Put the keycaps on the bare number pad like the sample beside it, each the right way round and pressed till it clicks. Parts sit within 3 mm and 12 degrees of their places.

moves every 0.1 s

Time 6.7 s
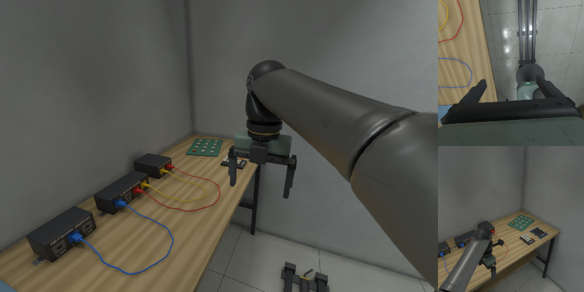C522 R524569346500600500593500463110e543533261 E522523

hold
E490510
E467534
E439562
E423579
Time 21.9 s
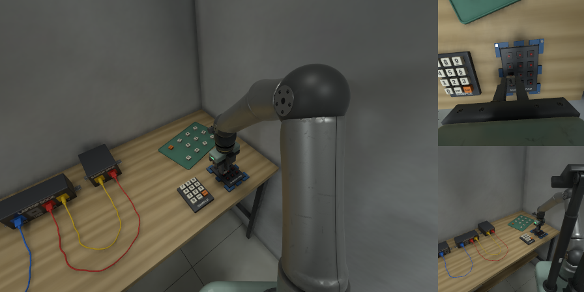C545 R506661375500600500577500564018e535541314 E500545

R500502500
R500501500
hold
hold
hold
R500504500
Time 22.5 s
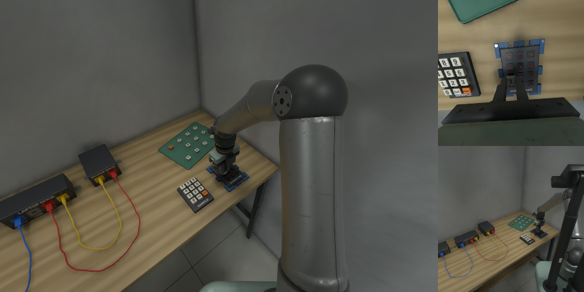C545 R506662375500600500577500564018e534542315 E500545

R500507500
R500508500
R500508500
R500511500
R500513500
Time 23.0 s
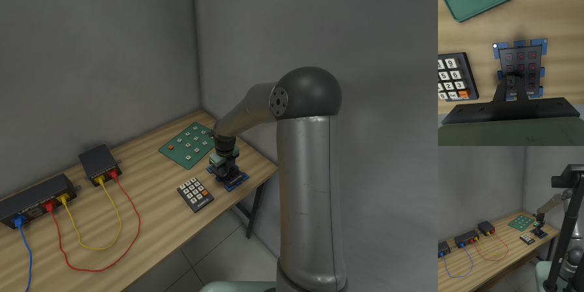C544 R506666375500600501577500564018e534543317 E500545

R500515500
R500513500
R500507500
R500502500
R500501500
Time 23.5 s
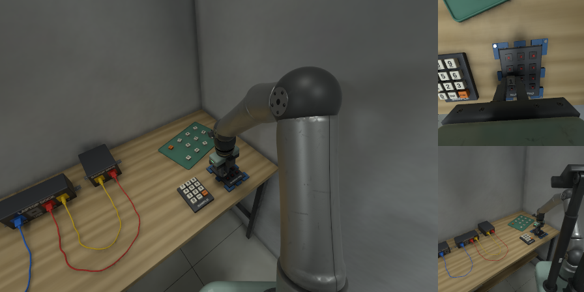C545 R506666375500600500577500564018e534543317 E500545

hold
hold
R500501500500500500519
hold
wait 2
R499496501
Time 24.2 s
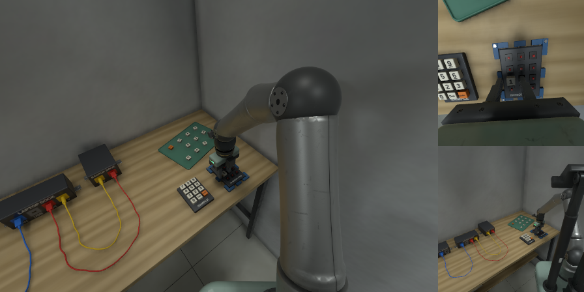C545 R506666375500600500577500564037e534543317 E500545

R497490504
R491486511500499500500
R482486521500498500500
R475489529500496500500
R471492534500495500500
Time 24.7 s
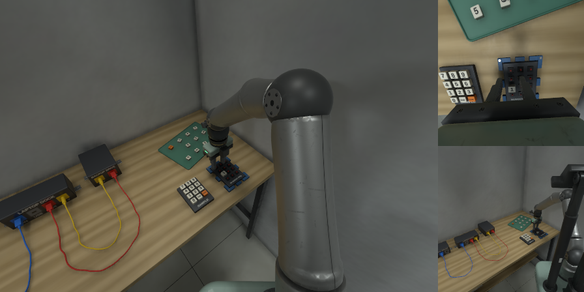C545 R499660383500600500575500566037e531546319 E500545

R471496535500495500500
R470500535500494500500
R470503536500494500500
R470505536500494500500
R473508532501495500500
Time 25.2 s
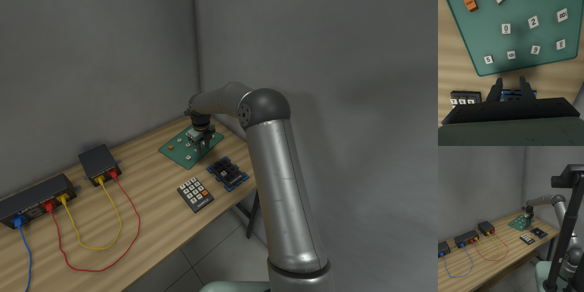C545 R482660403500600499567500574037e522562332 E500545

R479510526501496500500
R486511517
R494511507
R499509502
R501506500
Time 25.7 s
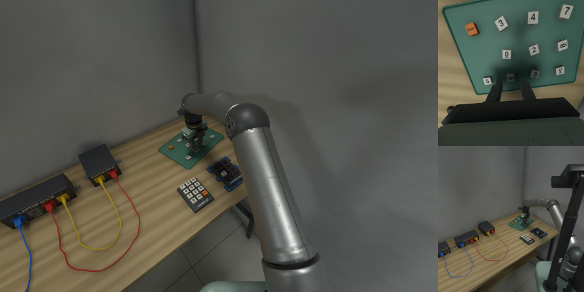C545 R475665411500600500564500577037e517573338 E500545

R500504500
hold
hold
hold
R500506500500499500500
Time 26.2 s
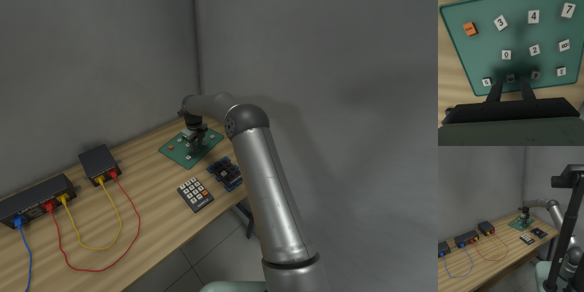C545 R475666411500600500564500577037e517573338 E500545

R500512499
R500509499
R500502500
hold
hold
R500500500500500500463
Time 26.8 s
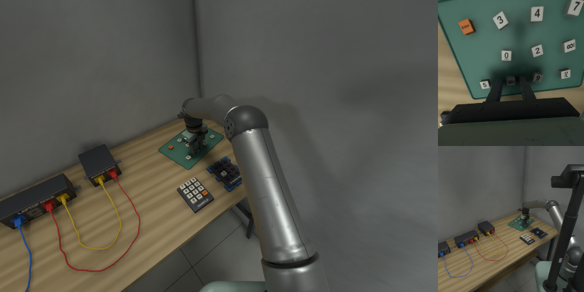C545 R475669411500600500564500577037e517575339 E500545

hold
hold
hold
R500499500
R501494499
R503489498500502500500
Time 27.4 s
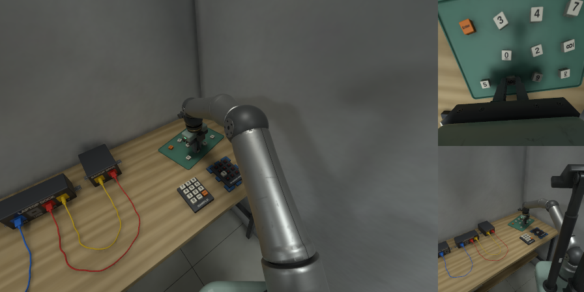C545 R476668410500600500564500577018e517574338 E500545

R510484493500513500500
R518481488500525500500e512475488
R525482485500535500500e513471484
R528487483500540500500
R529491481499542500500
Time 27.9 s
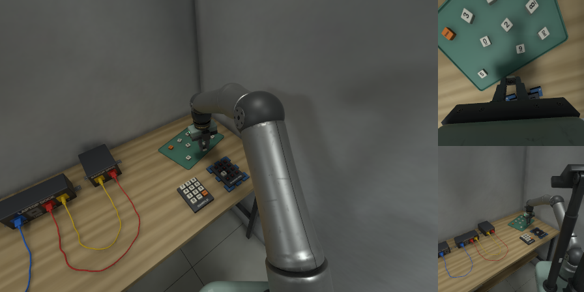C545 R486660404500600500593500537019e522560331 E500545

R530493480500543500500
R530495480500543500500
R530496480500543500500
R531499481500543500500
R529501481500542500500
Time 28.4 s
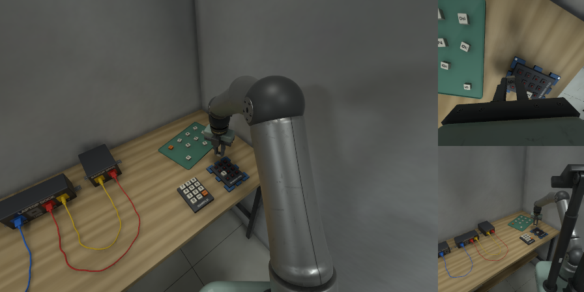C545 R503657393500600501590500456018e524548320 E500545

R525503483499536500500
R520506487499527500500
R512508493500515500500
R504509498
R500508500
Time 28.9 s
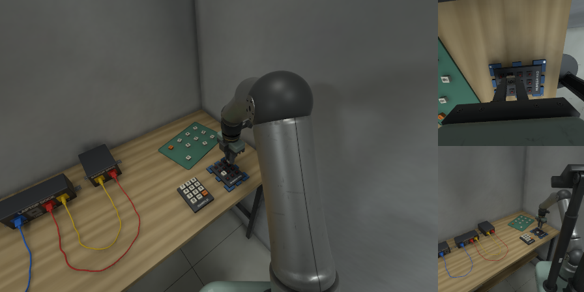C545 R512661387500600500563500423018e524546318 E500545

R499505500
R499502500
hold
hold
hold
R499503500
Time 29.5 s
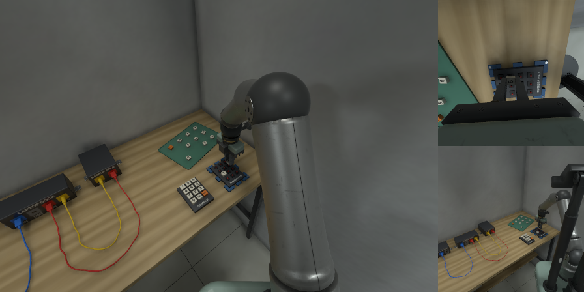C545 R512662387500600500564500423018e524546318 E500545

R499507500
R499509500
R500509500
R500511500
R500513500
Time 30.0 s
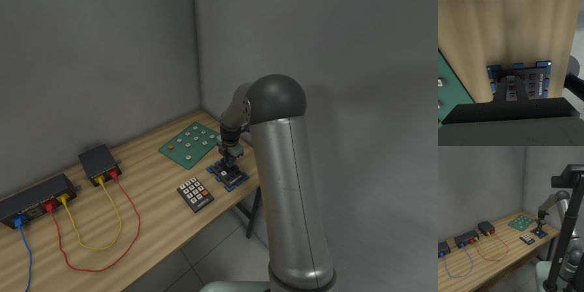C544 R511666388500600500564500423018e524548320 E500545

R500514500
R500512500
R500507500
R500502500
R500500500
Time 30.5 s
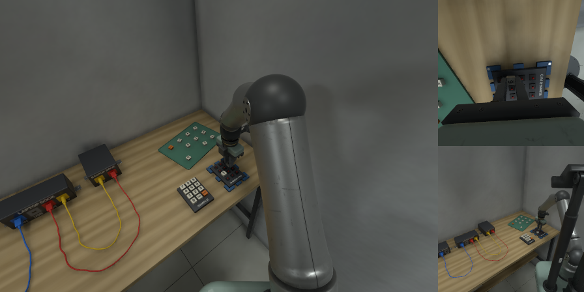C545 R511666387500600500564500423018e524548320 E500545

hold
hold
R500500500500500500519
hold
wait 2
R499497501
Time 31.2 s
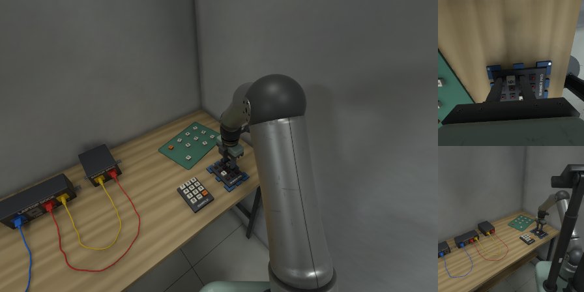C545 R511666387500600500564500423037e524548320 E500545

R497491503
R492486510500493500500
R484485521500480500500
R478489529500468500500
R475493533500461500500
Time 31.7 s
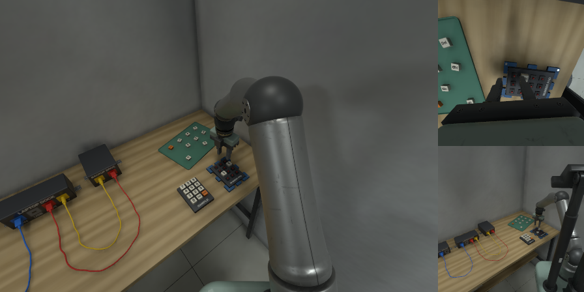C545 R505659396500600500583500444037e523551323 E500545

R474497534500457500500
R473500535500456500500
R473502535500455500500
R474505534500455500500
R477508531501460500500
